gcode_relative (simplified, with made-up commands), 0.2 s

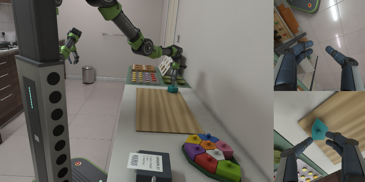R 748 -314 948, -10 -2 -99, -98 -17 10, 31, tips 0 -25 145, 12 23 146, -12 24 147. L 348 414 1012, 2 -10 -99, -18 98 -10, 31, tips 0 25 145, 12 -24 146, -12 -24 146. Base. Camera -536 -914 1353, 75 56 -35, 61 -79 6

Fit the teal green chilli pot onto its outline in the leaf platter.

T1 G91 G1 X-0.7 Y-1.6 Z-17.8 A0.0 B0.0 C0.0 S22.6
T1 M100 (thumb) 0.0 4.3 0.1
T1 M100 (index) 0.0 -5.5 0.0
T1 M100 (middle) 0.0 -4.9 -0.1
T2 G91 G1 X0.0 Y0.0 Z0.0 A0.0 B0.0 C0.0 S31.2
